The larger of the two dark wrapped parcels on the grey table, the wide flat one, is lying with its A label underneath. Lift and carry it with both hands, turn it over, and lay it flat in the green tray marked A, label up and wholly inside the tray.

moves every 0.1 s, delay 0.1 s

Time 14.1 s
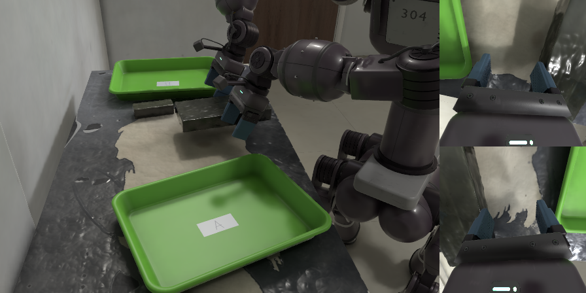C533 R499631518457590487468498595080e512520575 L511633465457589484468501595076e596576416

R505501473 L501494484501502500500
R505501469498502500500 L502492479
R505503468 L502491478502502501500
R506506468499502500500 L502491478502502501500
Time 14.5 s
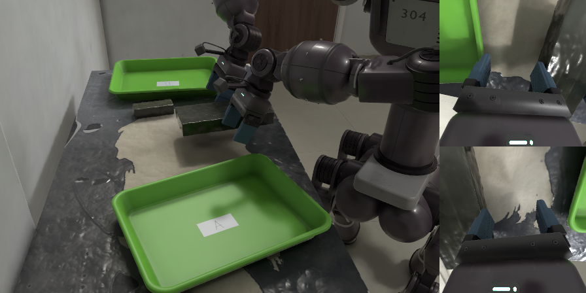C533 R501632510457589487469499595080e508527574 L512631457457589485470502595076e598574411

R505510468 L501492479
R505514470 L500494482501501500500
R504518473498501500500 L500496486501501500500
R503519475498502500500 L499495492
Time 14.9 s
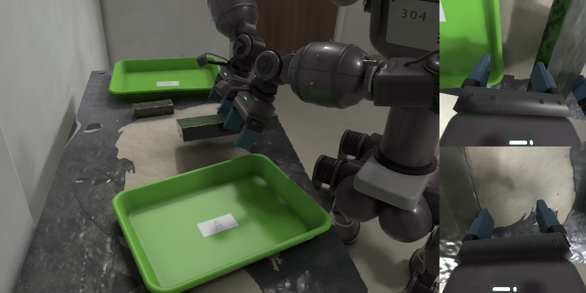C533 R503636499457590489471498596080e501541569 L513628447456589486471501596076e602572403

R503518478 L499494498501502500500
R502515487 L497491506
R501515497 L496491513
R498512503 L494492521
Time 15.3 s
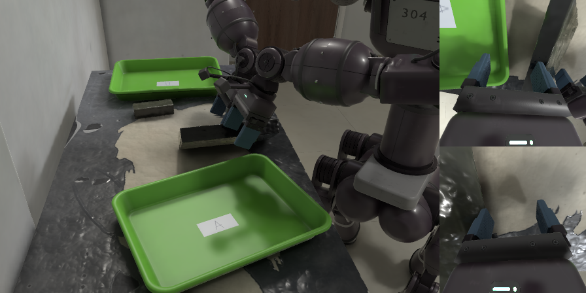C533 R504642491456589488473499596081e498553565 L512625444456589487473500596077e603570402

R498510505 L492492524
R497506507 L492494524
R496501510 L492496524e489501519
R493488513 L492498524
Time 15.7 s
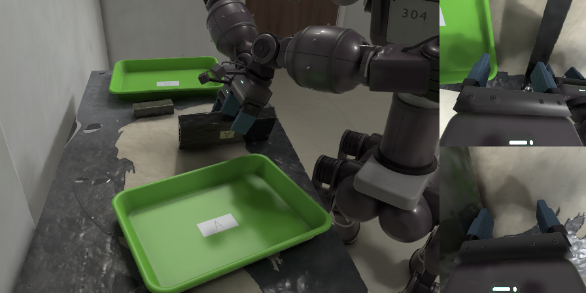C533 R503646494456589488473500596082e498554566 L510620453456589489473499596078e599568407

R491472513 L493498525e490504521
R487461512501500496500 L497495519e493503516
R486457509502500489500 L502490510e498500505
R485459505503500485505 L507487502500500501507
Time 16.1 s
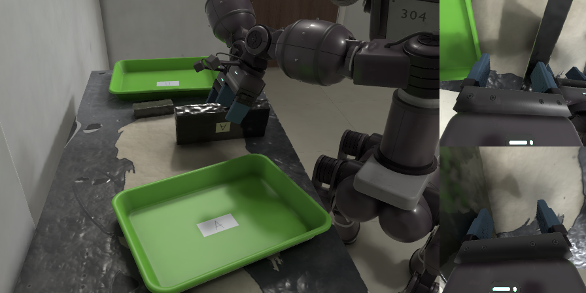C533 R500637499458590488472500596082e502540570 L507619462456589488473500596078e595570414

R485467502503500485500 L510489499
R483475500504501486512 L512492500500500501515
R482477496504501485500 L515494503500501501500
R486479490504500485500 L521494511499501504500
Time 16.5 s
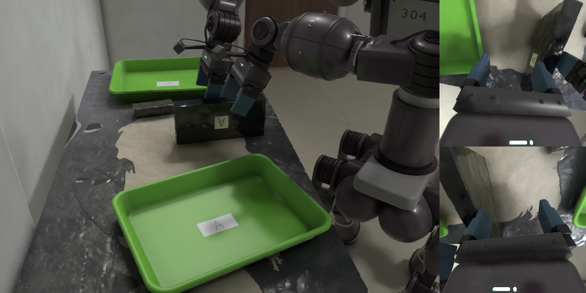C533 R493623500477597493473501596094e508526573 L511614463455589488473500596080e596568411

R492486481503500488500 L525496521498500508500
R499495475502500492500 L527499530497500512500
R505500471501500495500 L527502535497500513500e499508505
R512501468501500497500 L527502534496500514500e497509509
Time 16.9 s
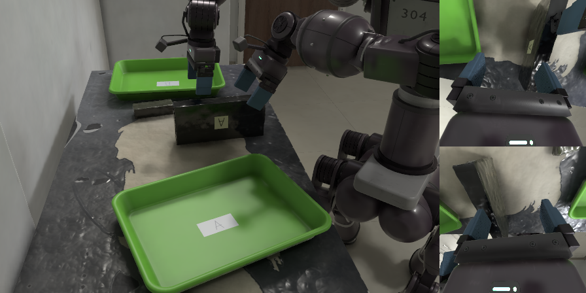C533 R489617494493600497473501596094e505530571 L520613471446583486474499596093e598568409

R519503465501500497500 L527505533496500514500e496513513
R520505466501500497500 L523511527497500512500e498520512
R519508472501500497500 L518517519499500508500e500522510
R515507481e491516483 L511516509499500504500e501515506
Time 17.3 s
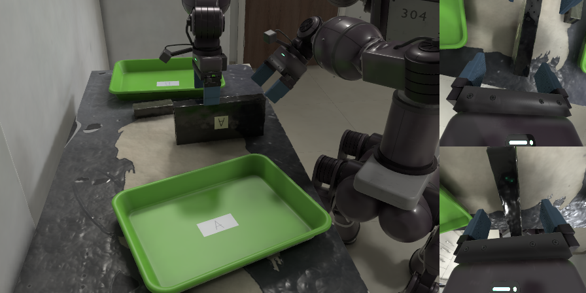C533 R496617480498600499473501596094e498542563 L531615484432571482474499597093e597573413

R508504491500500499500 L505509504
L501503501
hold
hold
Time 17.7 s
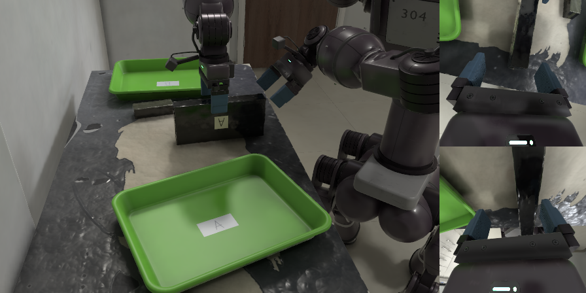C533 R500619475500600499473501596094e496546558 L534619486429568481474499597093e597577415

hold
R500500500
R499504505 L496504502
R496514515500502500500 L488513505500501500500
R494521519501503500468 L482521506500503500469
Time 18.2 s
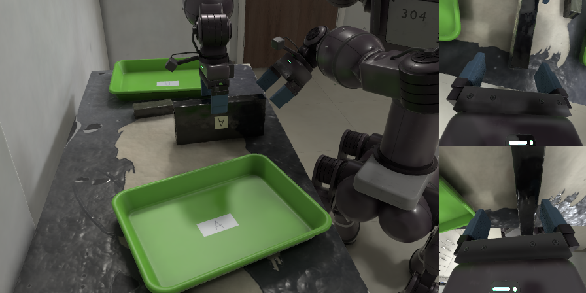C533 R500620476500600499473501596094e496546559 L533619486429568481474499597093e597577415

R495524513501504500500 L480523503500503500500
R497520504500503500460 L484520499500503500460e501510506
R499515503500502500460 L489514499500502500460e503513504
R499507503500501500460 L494507501500501500460e503511503
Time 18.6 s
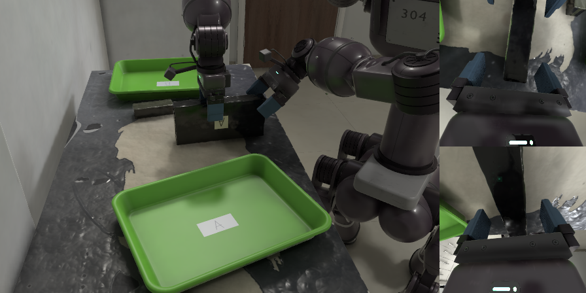C533 R498629481500600500477500597094e497547561 L526628487429568484477500597091e596580418

R500503502500500500460 L498502501500500500460
R500501500500500500465 L500500500500500500470
hold
hold
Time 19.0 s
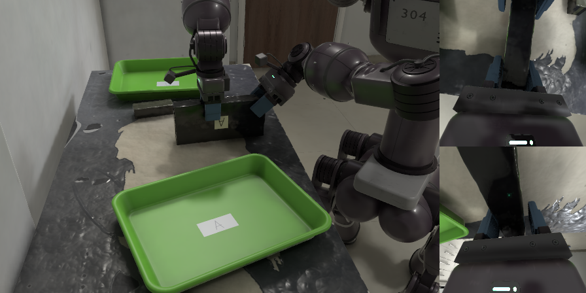C533 R497630482500600500478500598054e497547561 L524630488429568484478500598036e597583419

hold
L500500500500500500495
hold
R500500500500500500495
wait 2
R500491494499499500500 L500491494499499500500e498487495
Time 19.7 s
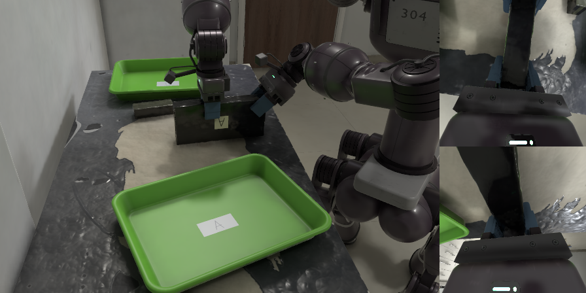C533 R497630482500600500479500598036e497547561 L525630488429568484478500598036e597583419

R500481485498499499500 L500482486498499499500e497479489
R501472471496498498500 L501472472495498499500e500470481
R503471460494497498500 L503471462493497498500e503466476
R502472451492496498500 L502472454492496498500
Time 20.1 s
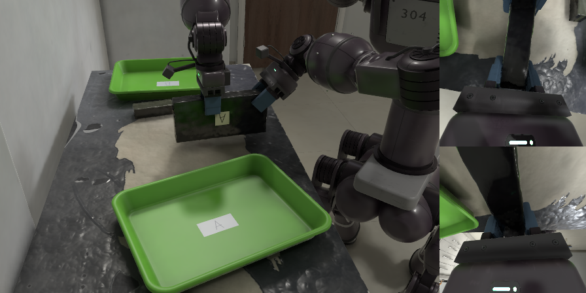C533 R498623474502600496477505597036e496547559 L525622480430569480477504597036e596576415

R502477448491496497500 L502477452491496497500
R502486446491495497500 L502486449491496497500
R502492444491495497500 L502492448491495497500
R503497443491495497500e493522460 L502497447491495497500
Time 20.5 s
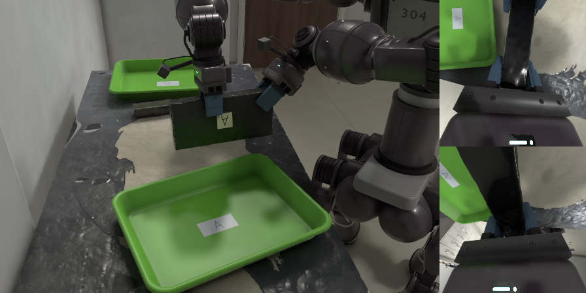C533 R499615453507599484473517595036e493554548 L526614461434568469472517595036e600564405

R502499442490495497500 L502499446490495497500
R502500443490495497500 L502501446490495497500
R502500443490495497500 L501501447490495497500
R502500443490495497500 L501501447490495497500
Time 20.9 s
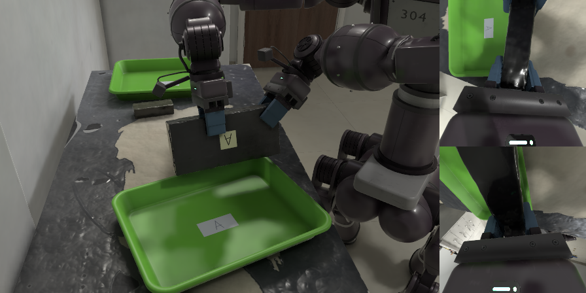C533 R501615429513595472468530590036e491563531 L526614439439566456468530590036e605559395

R502501443490495497500 L502501447491495497500
R502501443490496497500 L502502447491495497500e514495485
R502501444490496498500 L501502447491495497500e514496487
R502503445491496498500 L501503449491495497500e512497489
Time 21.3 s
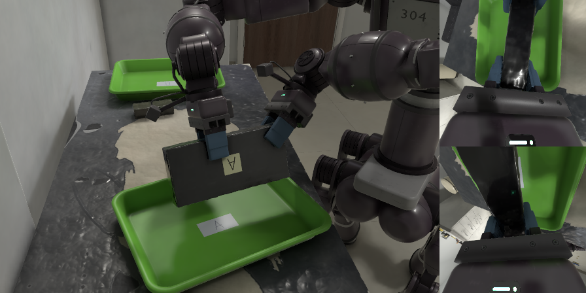C533 R502615406519590461465543583036e493572514 L527614418445562444465543583036e611555389

R502503449491496498500 L501504452492495497500
R502505459493497498500 L501505462493496497500
R501503470494498499500 L501503472495497498500
R500500485 L501500485
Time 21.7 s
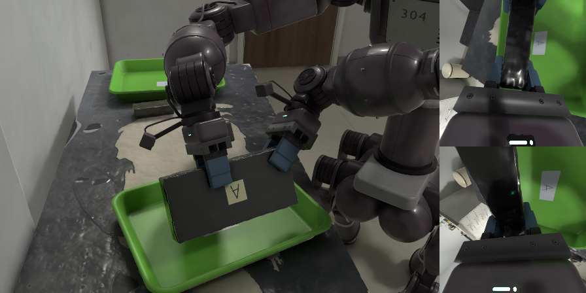C533 R503616387525585453463553576036e498577497 L528616400450558436463553576036e616554385

hold
R499500500
hold
L500500500
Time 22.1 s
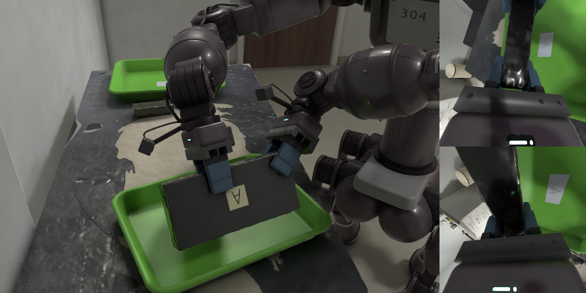C533 R503616385525584452463554575036e500578494 L528616398451557434462554575036e616554384

R499504500 L500504500
R499511500 L500511500
R500520500 L501520499
R500525500e502509500 L501525499
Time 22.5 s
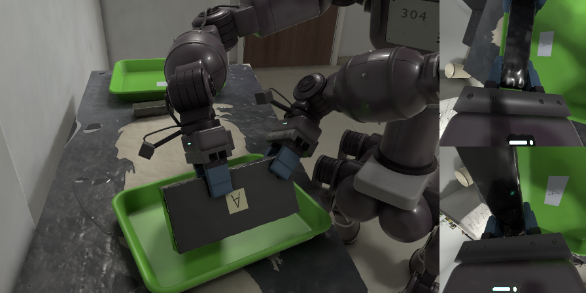C533 R503619385525584452463554575036e500579493 L528619398451557435462554575036e616555384

R500524500 L501523499
R500519500 L501519500
R500515500 L501514499500499499540
R500511500 L500511499
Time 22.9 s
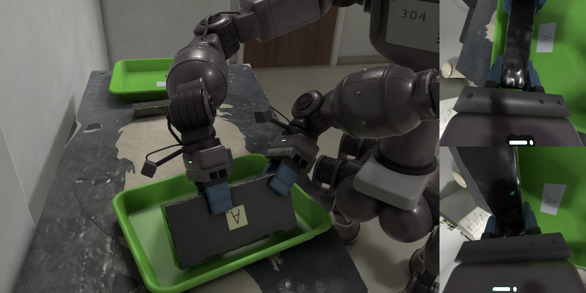C533 R504628384525584452463554575036e501583493 L528628397451557435463554575036e615561385

R500507500 L500507500
R500503500 L501504501500499500500
hold
L500501500
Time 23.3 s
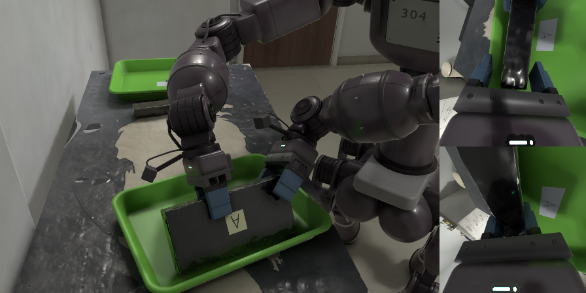C533 R503630384525584451463555575036e502585493 L528630397451557434462554575076e615563386

hold
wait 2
R500503501497500499500 L505492506
R499504503493500497500 L510484513
R498506506489500495500 L518473521
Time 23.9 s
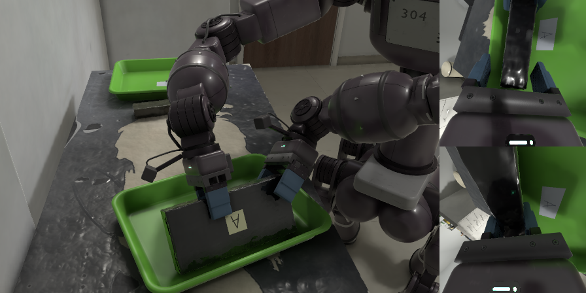C533 R503630384526583450463556574036e502585494 L529630398451557434462554575076e615562386

R497507507487500494500 L524466524
R497508507485500493500 L528460520
R497508507486500494500 L529460514e513475488
R497508505488500495500 L527466506e515479488
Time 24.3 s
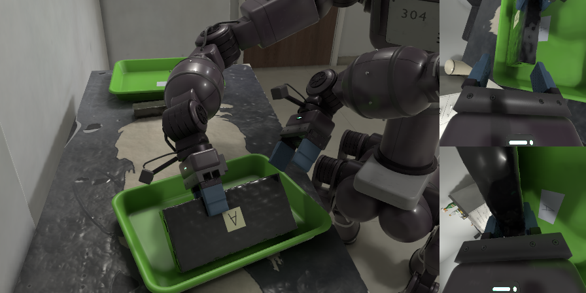C533 R502632387533569436469572562036e502593502 L537617407451557434462554575076e617554383

R498507504491500496540 L523475501e514484490
R499505502495501498540 L513487499
R500503501499501500540 L505496499
R500502500501501501540
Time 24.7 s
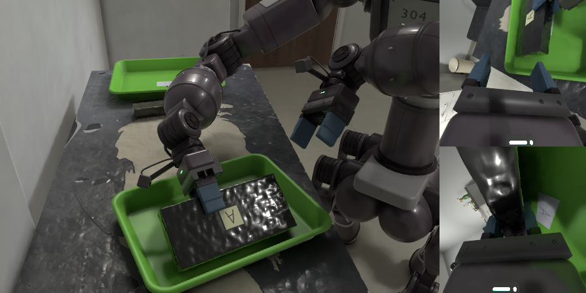C533 R501634389538556426475583550036e504600507 L546607409451557434462554575076e622547379

R500502500502500501540
R500499499501500501540
R500498499500500501530 L500499501
hold
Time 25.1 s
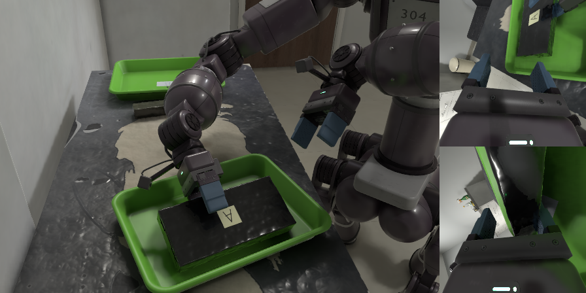C533 R501635389537557427474582551076e504600507 L547606408451557434462554575076e623547379

hold
hold
R500500501
R498501504
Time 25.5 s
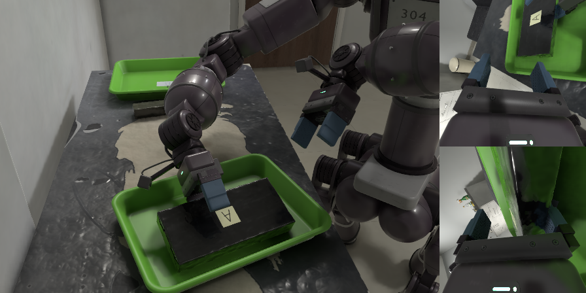C533 R501635389537557427474582551094e504600507 L547607408451557434462554575076e623547379

R497503507
R495503510
R494503512
R493503512
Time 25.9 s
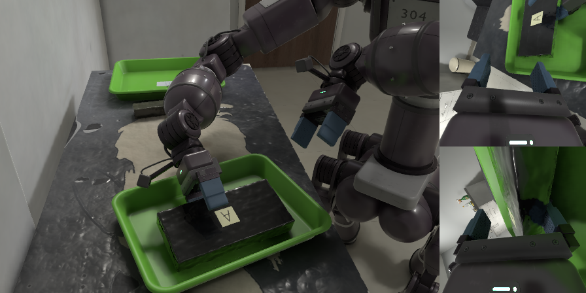C533 R500636391537557427474582551094e504601509 L547607408451557434462554575076e623547379

R494503511
R496501509
R496500509
R496498509
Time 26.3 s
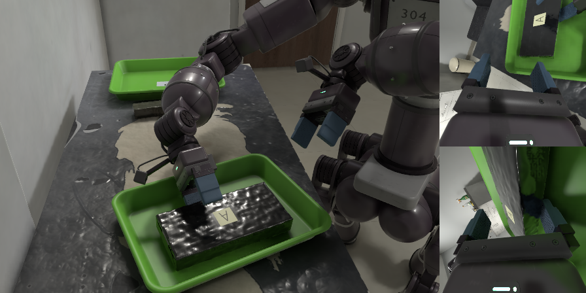C533 R498637395537557427474582551094e503601513 L547606408451557434462554575076e623547379

R495495510e495493509
R493485513
R491476517
R490466520 L500500500
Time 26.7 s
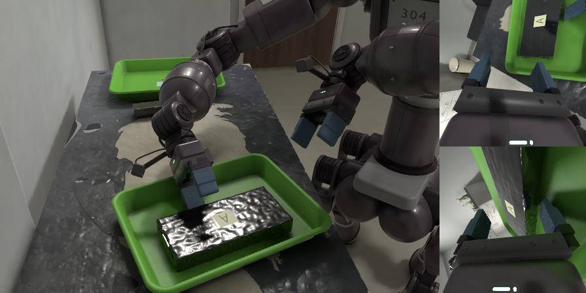C533 R496634400537557427474582551094e501598517 L547606408451557434462554575076e623547379

R491459520
R492455517
R493457514
R495466510
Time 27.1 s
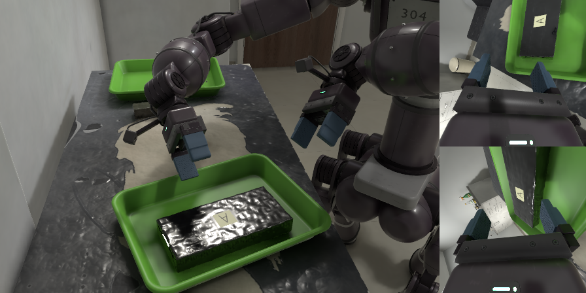C533 R492618407537557427474582551094e497590525 L547606408451557434462554575076e623547379

R497476506e494485506
R499488502
hold
hold
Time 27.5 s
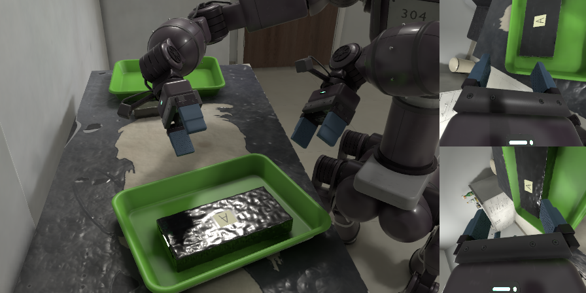C533 R490608410537557427474582551094e495584528 L547607408451557434462554575076e622547379

hold
R500500500
hold
hold
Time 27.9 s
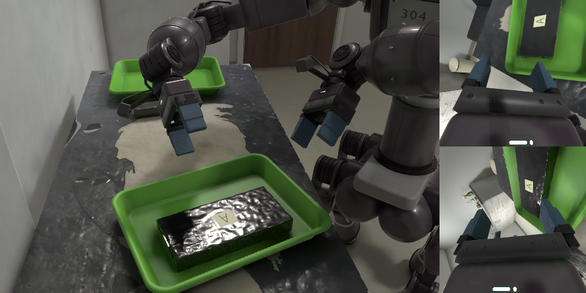C533 R490608410537557427474582551094e495584528 L547606408451557434462554575076e622547379

hold
hold
hold
hold
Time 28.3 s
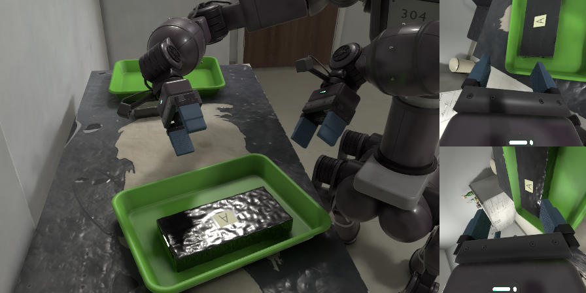C533 R490608410537557427474582551094e495584528 L547606408451557434462554575076e623547379

done
